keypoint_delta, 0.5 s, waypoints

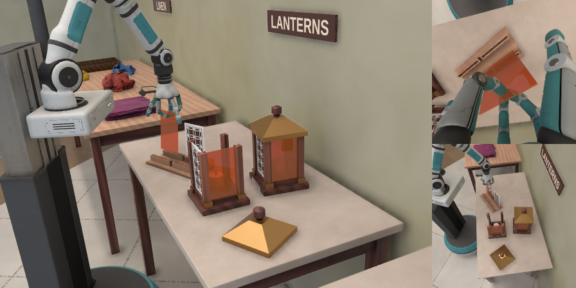R -235 530 1735, 0 100 0, 68 0 73, 1, tips 0 -7 132, 101 -33 138, 6 7 133, -6 7 134, -102 -33 137. Base. Camera 730, -3 36 93, 100 7 0

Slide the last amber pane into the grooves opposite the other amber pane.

R528422411508500505495500504t500513488i489504506m491488487r509488487l511504507
